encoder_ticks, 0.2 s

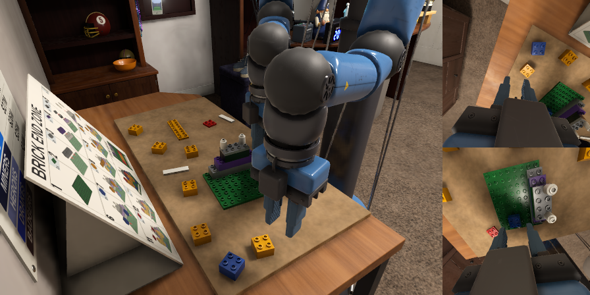R joints -49 31 68 0 -98 57, 435 187 98, 0 1 -100, -14 -99 0, 43. L joints 19 23 82 0 -105 -4, 544 375 107, 0 0 -100, 25 -97 0, 27. Torso joints 740. Base. Camera 776 605 446, -41 -74 -54, -86 51 -4
1496,2396,2820,2051,931,2693,43,2263,2307,2981,2047,854,1997,27,740,0,0,2048

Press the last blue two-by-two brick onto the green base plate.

1530,2384,2922,2046,837,2670,43,2229,2379,2842,2047,922,2094,43,740,0,0,2048
